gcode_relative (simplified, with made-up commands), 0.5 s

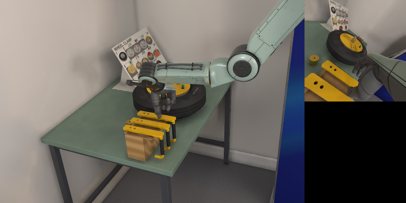R 609 237 914, 0 0 -100, 51 -86 0, 45, tips 19 24 148, 31 88 150, 8 88 150, -13 48 79. Base. Camera -470 916 1647, 76 -45 -47, -54 -84 -8

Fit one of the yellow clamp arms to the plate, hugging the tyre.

G91 G1 X3.1 Y-6.8 Z-20.7 A0.2 B0.3 C-0.4 S45.3
